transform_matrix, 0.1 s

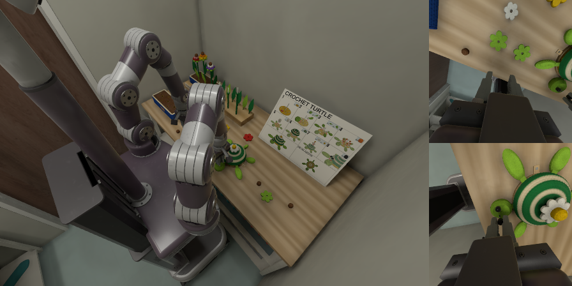R 307 4 81, 1 0 -100, 100 -1 1, 13. L 299 250 121, 1 0 -100, 25 -97 0, 36. Base. Camera -7 -387 876, 36 49 -79, 77 -64 -4
right matrix: 0.011 1.000 0.008 0.307 1.000 -0.011 0.005 0.004 0.005 0.008 -1.000 0.081; gripper: 0.013
left matrix: 0.969 0.246 0.008 0.299 0.246 -0.969 -0.001 0.250 0.007 0.003 -1.000 0.121; gripper: 0.036
base: 0.000 0.000 0.000

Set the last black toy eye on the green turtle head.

right matrix: -0.001 1.000 0.007 0.305 1.000 0.001 0.004 0.006 0.004 0.007 -1.000 0.081; gripper: 0.000
